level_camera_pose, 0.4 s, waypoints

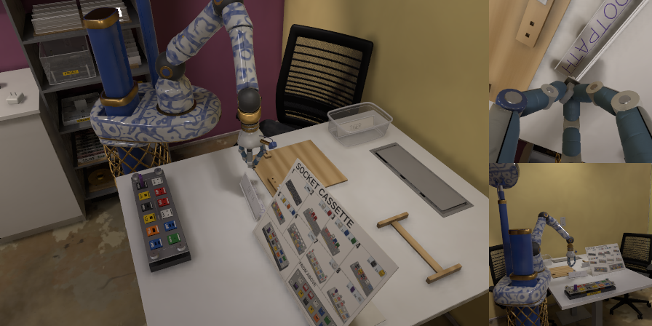R 11 839 1005, 3 100 0, -92 3 -38, 5, tips 0 -13 146, 8 6 144, -7 5 144. Base. Camera 962, -1 64 77, 100 2 0
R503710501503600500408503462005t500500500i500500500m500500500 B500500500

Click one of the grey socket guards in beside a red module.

R472710495504600502407505462000t500514492i495490495m503490496
